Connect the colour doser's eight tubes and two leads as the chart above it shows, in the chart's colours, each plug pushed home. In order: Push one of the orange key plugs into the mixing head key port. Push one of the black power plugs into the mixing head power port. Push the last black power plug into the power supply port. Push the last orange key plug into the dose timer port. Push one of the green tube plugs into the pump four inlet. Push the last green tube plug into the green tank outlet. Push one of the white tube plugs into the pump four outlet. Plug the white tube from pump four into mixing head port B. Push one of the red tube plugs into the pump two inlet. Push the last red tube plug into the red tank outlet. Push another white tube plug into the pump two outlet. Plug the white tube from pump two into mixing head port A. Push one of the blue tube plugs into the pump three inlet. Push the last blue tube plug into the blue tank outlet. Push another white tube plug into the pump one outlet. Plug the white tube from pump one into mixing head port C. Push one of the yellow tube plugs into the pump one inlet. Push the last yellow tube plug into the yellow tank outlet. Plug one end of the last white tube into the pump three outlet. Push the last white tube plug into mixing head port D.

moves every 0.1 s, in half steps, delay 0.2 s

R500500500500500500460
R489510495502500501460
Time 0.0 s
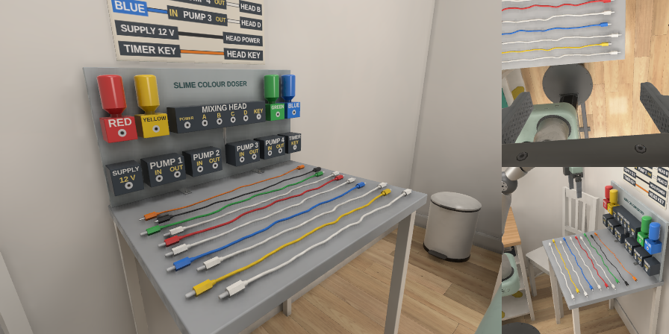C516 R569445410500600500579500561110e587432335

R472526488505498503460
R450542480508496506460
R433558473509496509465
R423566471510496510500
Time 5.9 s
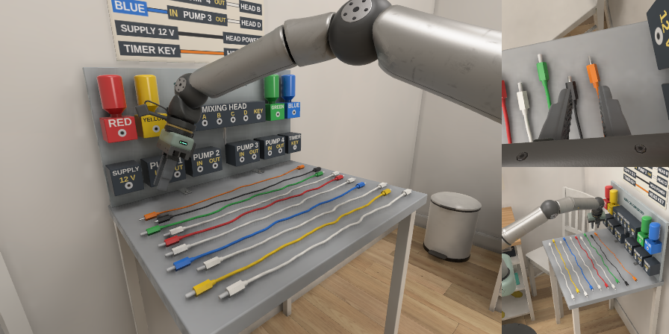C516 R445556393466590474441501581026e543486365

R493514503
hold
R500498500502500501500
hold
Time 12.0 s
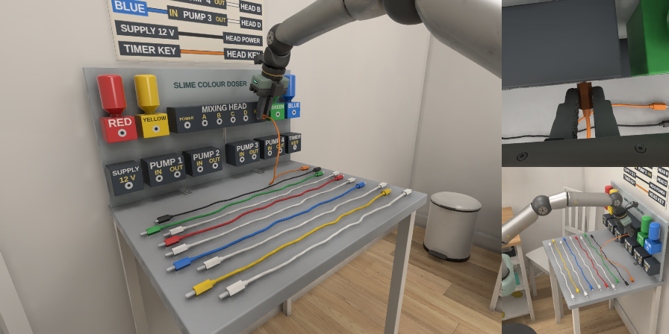C516 R510522464477592531580500560014e568466367

R502498497
R503498495
hold
hold
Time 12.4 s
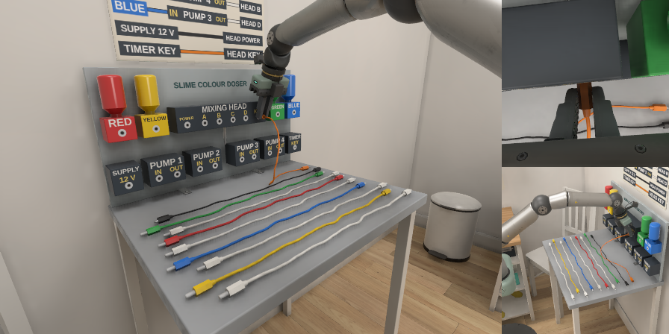C516 R510522464476591533580500559013e569463365

R502498497500500500513
hold
hold
R501500498
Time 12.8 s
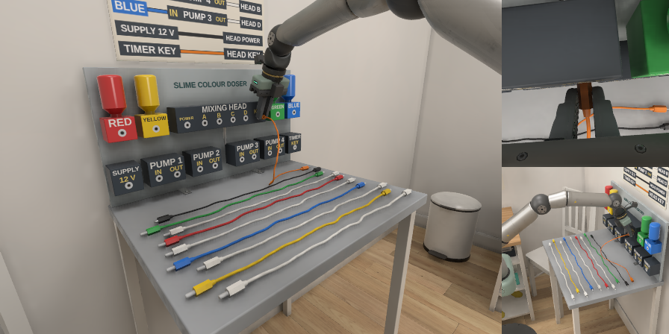C516 R510522463475591534581500559026e569463365

R501498498500502500500
R505482493500508500500
R511468488500516500500
R525464486500526500500
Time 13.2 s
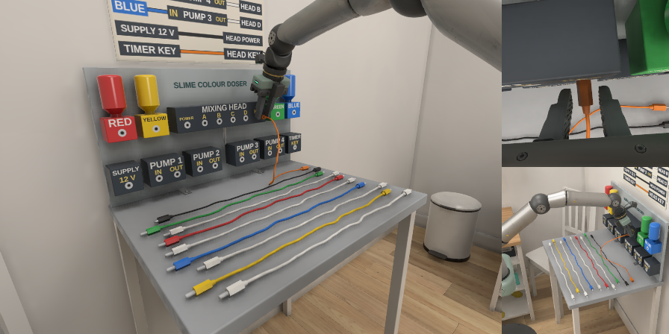C516 R510521463476591534581500558026e569461364

R538468488500534500500
R556484493500536500500
R573502500500536500500
R580512505498538499500
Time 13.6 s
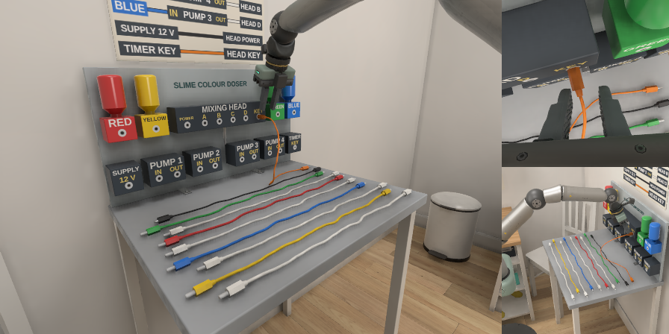C516 R517514460483591539592500539026e570454357

R578512503498538499500
R577512502500538500500
R577512502500538500500
R568518504500536500500
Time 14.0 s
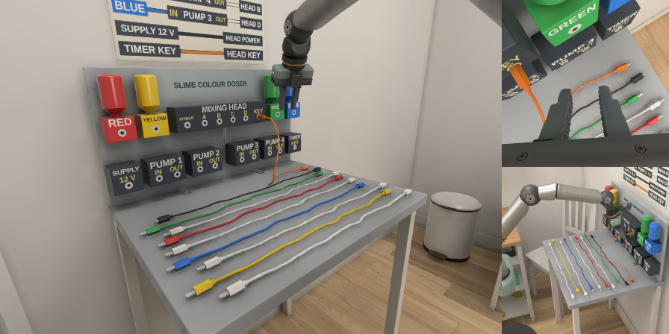C516 R534516461495591541599500511026e572450353

R560524505501536498500
R548534504501536498500
R537542506500536500500
R526550508500536500500
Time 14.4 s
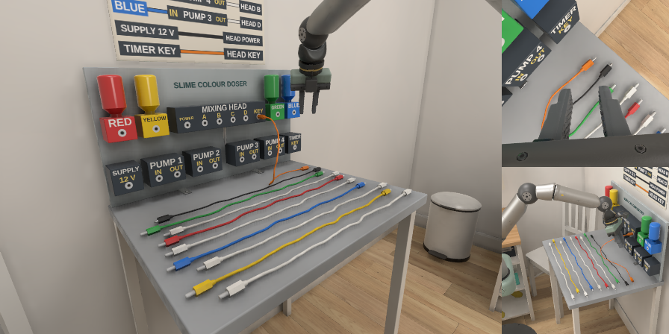C516 R549521461507591541599500483026e572450353

R513558509500534500500
R506564509500534500500
R503568509498534499500
R499568512501532498500
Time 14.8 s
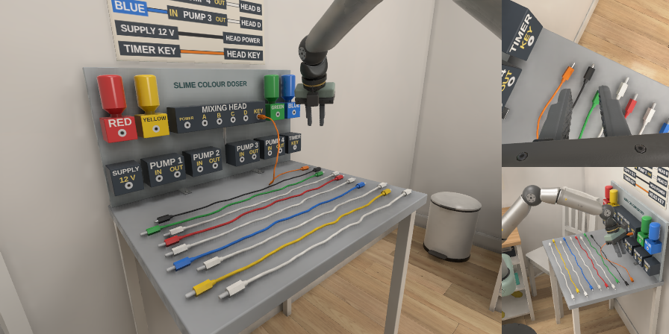C516 R554533463518591538590501457026e566456358

R498570510501532498500
R499570509500534500500
R498568510500532500500
R499556509500526500500
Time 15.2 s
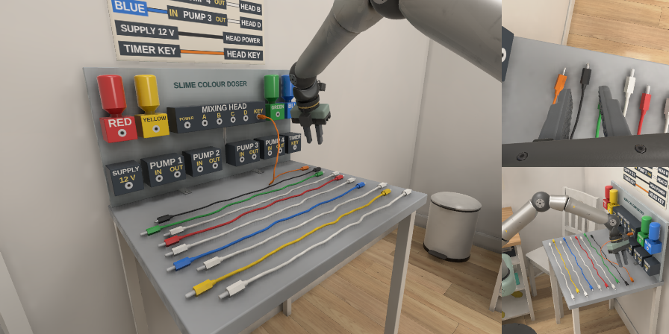C516 R554548465528591532576500435026e558468364

R498544506500520500500
R500524503500512500500
hold
hold
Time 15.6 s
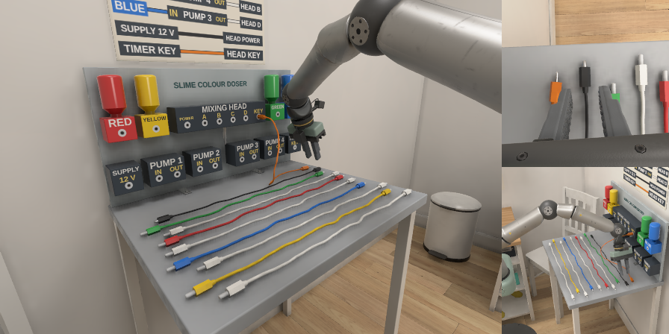C516 R553560467533591526562499422026e555478369

hold
R504514505
R509528509
R510534510
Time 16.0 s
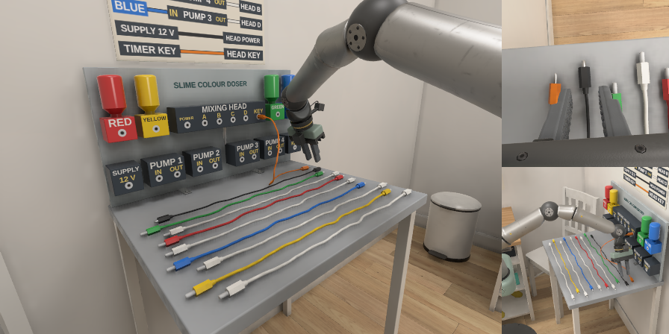C516 R553560467533591526562500422026e555479369

R510532510
R509530509e508516513
R508526506
R507512505
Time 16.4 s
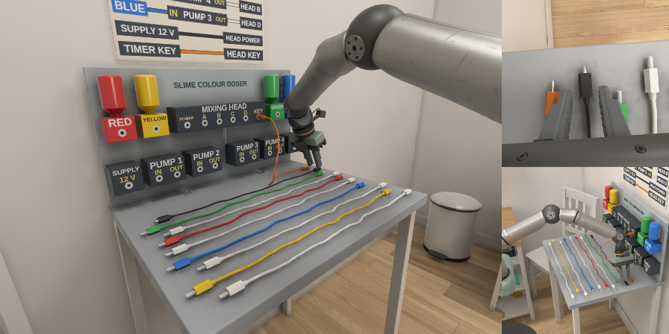C516 R556569469533591526562499422026e556483372

R502504501
hold
R500500500500502500474
hold
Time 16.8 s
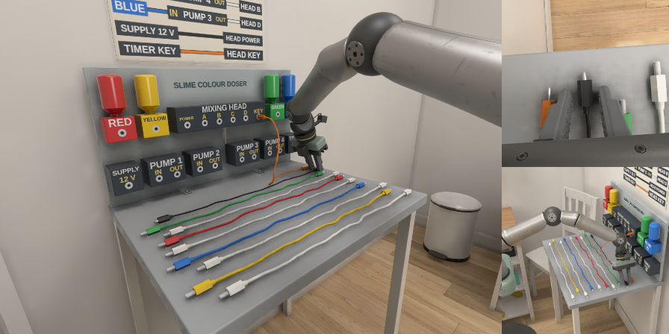C516 R557570470533591526562500422026e557484373

R500500500
hold
R498496499500498500500
R498476499500492500500
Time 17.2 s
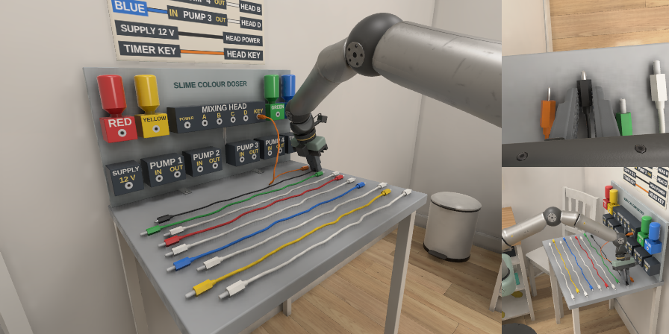C516 R557570470533591525561500421013e557484373

R497452493500486500500
R506436470500478500500
R515434444500472500500
R525442422500472500500
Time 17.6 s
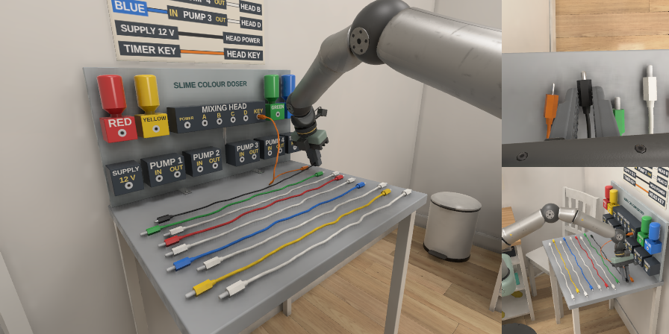C516 R557561467530591529570500428013e558474368

R527458409500472500500
R522464403498470499500
R511462400498468499500
R483458405498466499500
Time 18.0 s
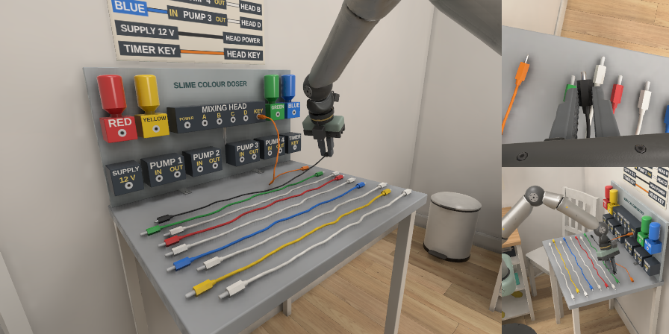C516 R562550448523590536584500446013e564451351

R457458414497466500500
R433460429497468500500
R416462439500468500500
R407464445500470500500
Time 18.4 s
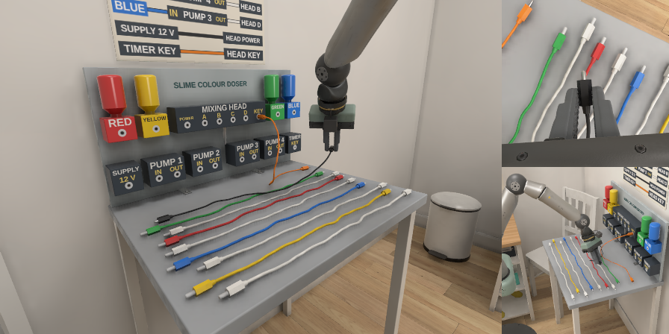C516 R554541429512591540595500470013e571438334

R407464448498470499500
R407462448498470499500
R407462448500470500500
R407462448500470500500
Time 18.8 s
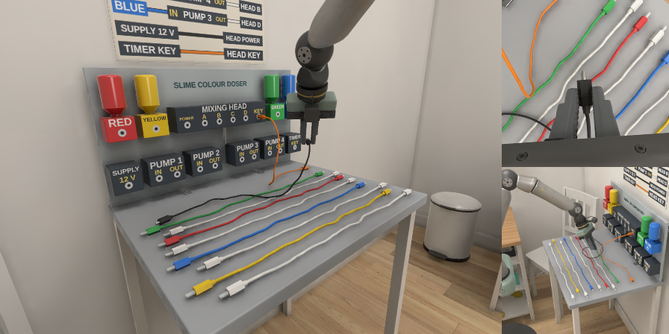C516 R533533417503591542600499493013e571434325

R406466449499470502500
R403468454499470502500
R399470463500468500500
R394476477500468500500
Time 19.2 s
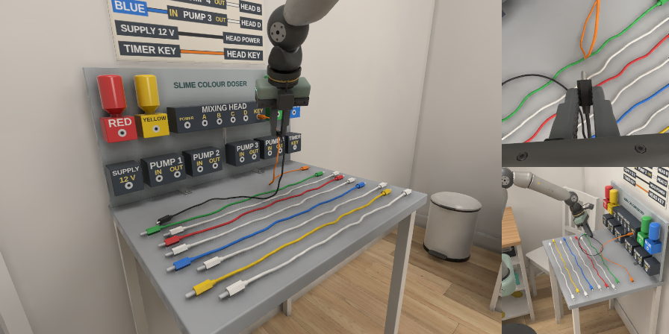C516 R512525406493591542599500517013e571433320

R389480491499468502500
R391488507500470500500
R396496520502470501500
R404502536500470503500
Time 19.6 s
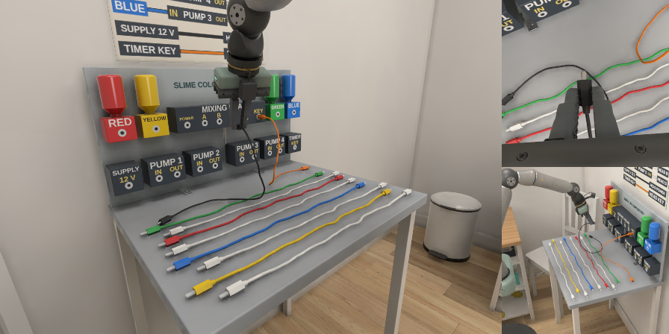C516 R488520404484591538592499540013e562438325

R418504548499472502500e463550564
R440508551500478500500e470548560
R462508544502484501500
R482504526
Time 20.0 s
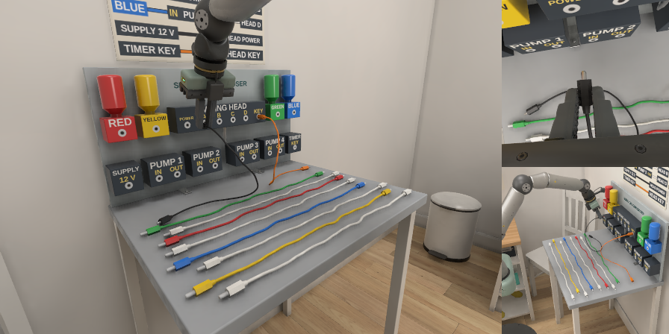C516 R470521413476591534582500558014e553448338

hold
hold
R500500500
hold
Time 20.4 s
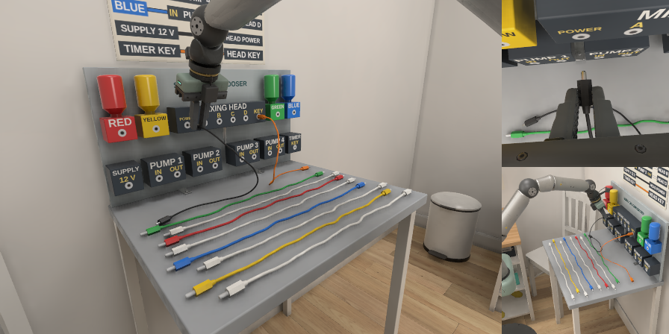C516 R467522416474591534579500561014e552451341

hold
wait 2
R489498516500498500500
R478498531
R475502532
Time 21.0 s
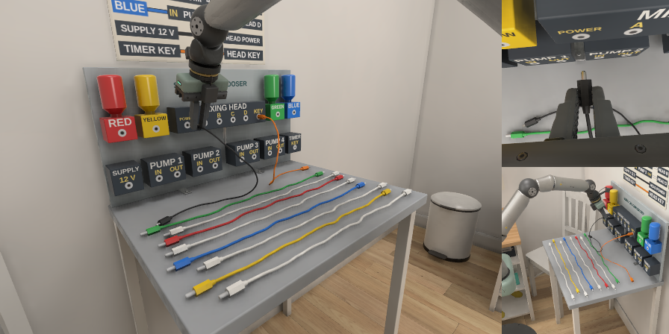C516 R467522416474591534579500561014e551452342

R480500525
R483500520
R485502521
R483500520
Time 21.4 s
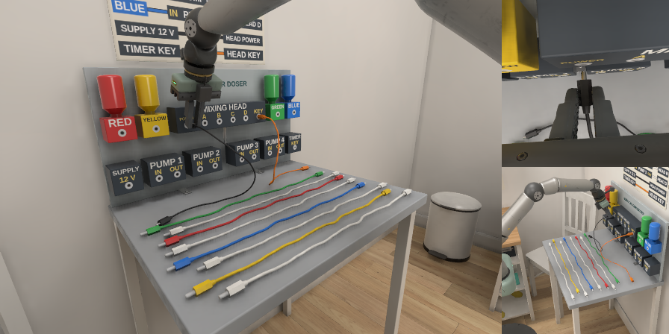C516 R462522423474591533579500561014e546459347

R481500523
R483500520
R488500514
R497500505
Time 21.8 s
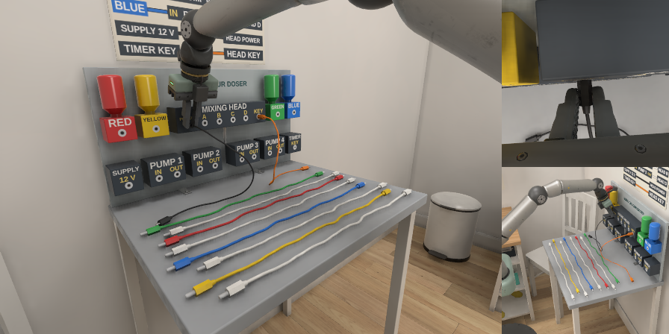C516 R461522425476592531579500561014e544464349

R502500497
R503500495
hold
hold
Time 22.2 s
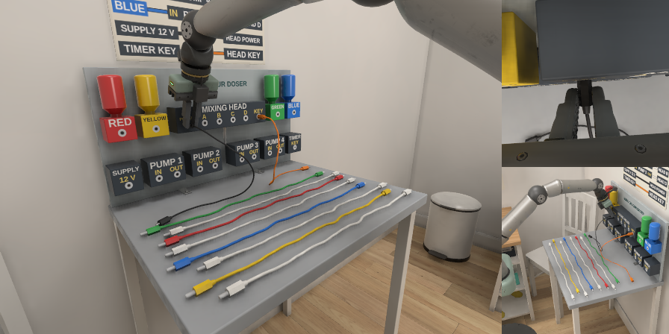C516 R461522425474591533579500561014e545461348

R502498497500500500512
hold
hold
R501500498
